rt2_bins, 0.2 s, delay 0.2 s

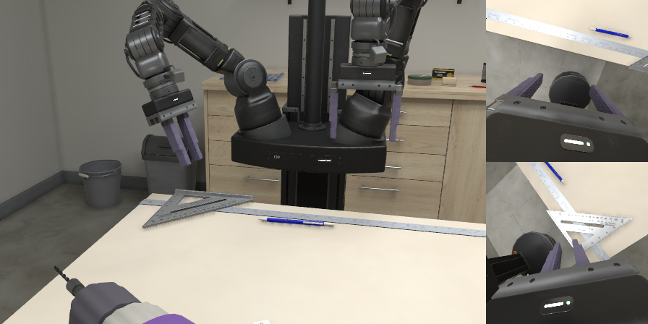R 543 -206 990, 7 38 -92, 92 -38 -9, 27. L 482 159 1051, 0 0 -100, 0 -100 0, 110. Camera 1526 162 1318, -92 -23 -31, -24 97 0

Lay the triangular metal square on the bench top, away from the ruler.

0 129 129 119 134 121 157 191 128 128 128 128 128 128 0
